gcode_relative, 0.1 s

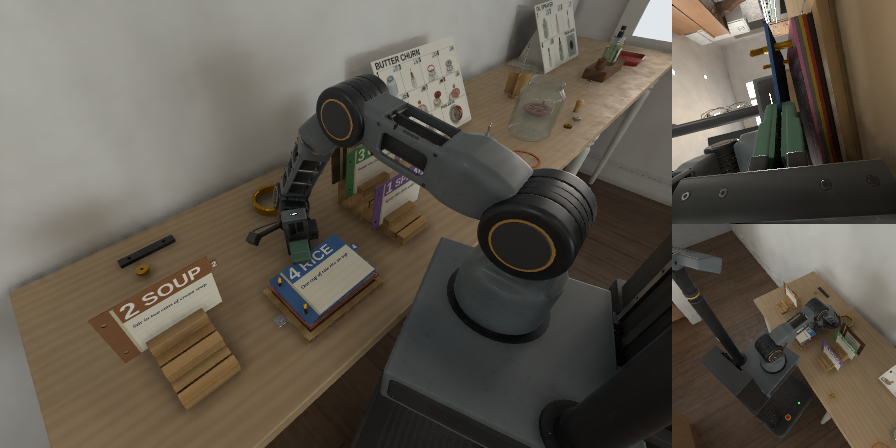R 427 21 903, -64 75 -12, 6 -11 -99, 2. Base. Camera 134 418 1445, 35 -65 -67, -89 -46 -1

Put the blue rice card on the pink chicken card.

G91 G1 X-0.1 Y-0.1 Z-0.6 A0.3 B0.0 C0.1 S17.3
